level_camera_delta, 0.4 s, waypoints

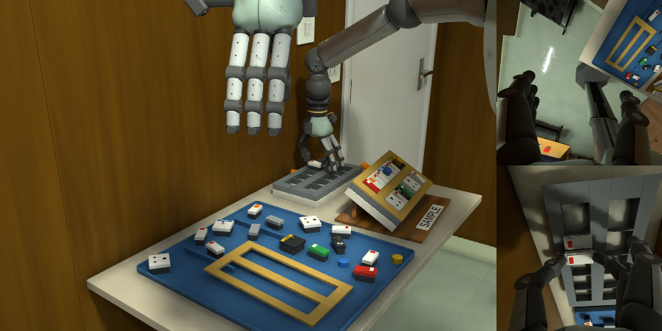R 196 532 1439, 0 100 -1, 77 0 -64, 39, tips 0 -29 144, 23 79 145, 0 27 146, -23 79 145. L 23 142 585, 0 100 0, 28 0 96, 126, tips 0 76 145, 23 -74 147, 0 -74 147, -23 -74 147. Base. Camera 598, -1 35 94, 100 2 0

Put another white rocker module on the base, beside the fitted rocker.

R500509499500500500485t500519494i500500500m500471490r500500500 L500500500500500500500 B500500500
